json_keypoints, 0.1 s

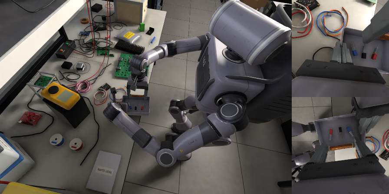R 448 123 871, -4 20 -98, 99 17 0, 79. L 528 163 814, 5 -64 -77, -99 -15 7, 6. Camera 355 573 1536, 6 -56 -82, -98 -20 7
{"right": {"points": [452.3, 98.4, 988.1, 399.2, 114.6, 870.8, 496.5, 131.3, 870.6]}, "left": {"points": [522.1, 239.4, 906.1, 514.6, 160.8, 814.8, 540.5, 164.8, 813.0]}}

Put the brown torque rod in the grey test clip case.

{"right": {"points": [452.3, 98.4, 982.1, 404.1, 115.4, 864.8, 491.7, 130.4, 864.6]}, "left": {"points": [521.5, 240.1, 906.0, 516.9, 161.9, 814.6, 536.6, 165.0, 813.2]}}
